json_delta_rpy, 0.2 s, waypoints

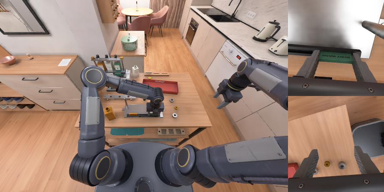R 352 -419 231, 0 0 -100, -99 17 0, 66. L 370 -73 44, 0 0 -100, 0 -100 0, 59. Base. Head 0 53. Camera 47 -2 684, 61 0 -80, 0 -100 0

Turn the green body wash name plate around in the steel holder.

{"left": {"position": {"x": 0.3, "y": -0.1, "z": 24.2}, "rotation": {"roll": 0.0, "pitch": 0.5, "yaw": 4.0}, "grip": 0.48}, "head": {"pan": 0.1, "tilt": 0.0}}
